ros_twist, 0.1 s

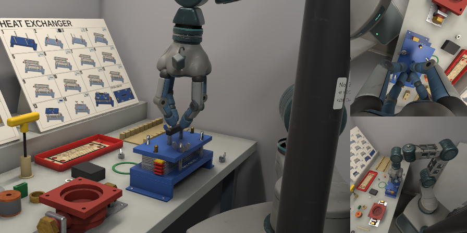R 360 98 148, 6 1 -100, 99 15 6, 16, tips 0 -18 158, 17 0 157, 0 17 157, -17 0 157. Base. Camera -356 491 369, 85 -45 -26, -46 -89 5

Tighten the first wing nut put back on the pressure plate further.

twist: {linear: {x: 0.065, y: -0.017, z: 0.002}, angular: {x: -0.08, y: 0.12, z: 2.11}}
gripper: {position: 0.016}
thumb: {thumb_x: 0.000, thumb_y: 0.000, thumb_z: 0.000}
index: {index_x: 0.000, index_y: 0.000, index_z: 0.000}
middle: {middle_x: 0.000, middle_y: 0.000, middle_z: 0.000}
ring: {ring_x: 0.000, ring_y: 0.000, ring_z: 0.000}
cmd_vel: {linear: {x: 0.000, y: 0.000}, angular: {z: 0.00}}
